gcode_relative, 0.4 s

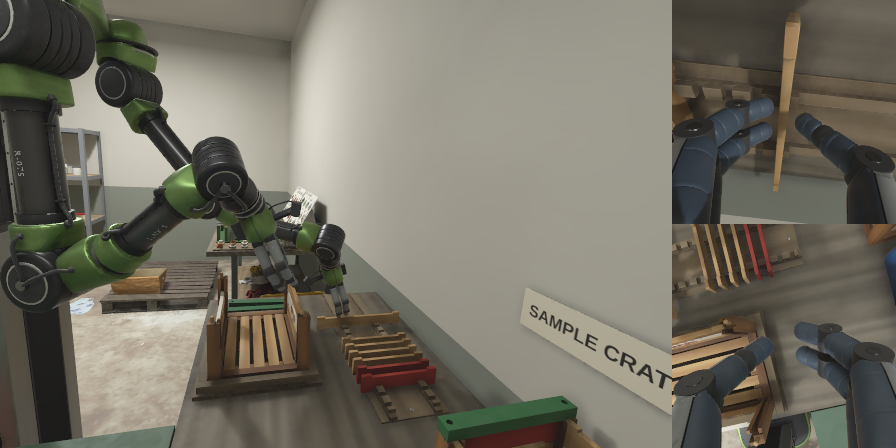R 464 -262 272, 45 -6 -89, -16 -99 -2, 18, tips 0 -18 146, 12 17 146, -12 17 146. L 660 24 63, 26 -5 -96, 1 100 -5, 18, tips 0 18 145, 12 -17 146, -12 -17 147. Base. Camera 393 -850 490, 26 95 -18, 97 -25 6

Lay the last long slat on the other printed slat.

T1 G91 G1 X0.0 Y0.0 Z0.0 A0.0 B0.0 C0.0 S18.5
T2 G91 G1 X0.2 Y-1.0 Z-20.2 A0.0 B0.0 C0.0 S6.1
T2 M100 (thumb) 0.0 -4.9 -0.5
T2 M100 (index) 0.0 2.6 -0.5
T2 M100 (middle) 0.0 3.5 -1.2
